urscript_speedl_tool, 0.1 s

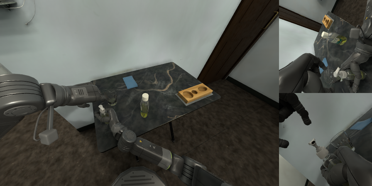R -229 449 268, -98 12 17, 15 -11 98, 0, tips 15 44 121, 20 51 126, 4 48 123, -13 47 121, -27 49 109. L -189 323 250, -18 89 43, -89 4 -46, 32, tips 15 -14 124, 15 -79 126, 6 -43 74, -10 -40 66, -22 -39 59. Base. Head -3 37. Camera 510, 1 72 69, 100 -1 0

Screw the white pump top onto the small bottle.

speedl(in_tool([0.000, 0.000, 0.000, 0.00, 0.00, 0.00]), a=5) # right
rq_move(255) # right
set_thumb([0.000, 0.000, 0.000]) # right
set_index([0.000, 0.000, 0.000]) # right
set_middle([0.000, 0.000, 0.000]) # right
set_ring([0.000, 0.000, 0.000]) # right
set_little([0.000, 0.000, 0.000]) # right
speedl(in_tool([0.003, -0.025, 0.016, -0.39, 0.67, -1.12]), a=5) # left
rq_move(171) # left
set_thumb([0.000, 0.000, 0.000]) # left
set_index([0.000, 0.000, 0.000]) # left
set_middle([0.000, 0.000, 0.000]) # left
set_ring([0.000, 0.000, 0.000]) # left
set_little([0.000, 0.000, 0.000]) # left
set_base([0.000, 0.000, 0.00])
set_head([0.00, 0.00])
